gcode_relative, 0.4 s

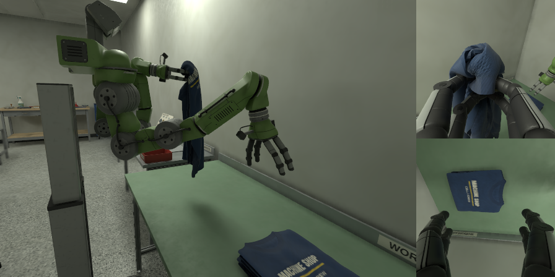R 480 -545 1206, 23 -13 -97, 1 99 -13, 126, tips 18 -74 147, 18 74 147, -18 74 147, -18 -74 147. L 429 3 1499, 83 -53 -15, -54 -84 0, 4, tips 19 0 146, 18 -20 145, -18 -1 146, -18 7 146. Base. Camera -15 -1036 1435, 47 85 -22, 88 -48 3

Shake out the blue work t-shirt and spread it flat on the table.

T1 G91 G1 X-2.0 Y19.2 Z-10.1 A0.4 B-0.5 C2.0 S126.1
T2 G91 G1 X-18.7 Y0.6 Z-65.2 A2.1 B3.2 C-1.8 S0.0
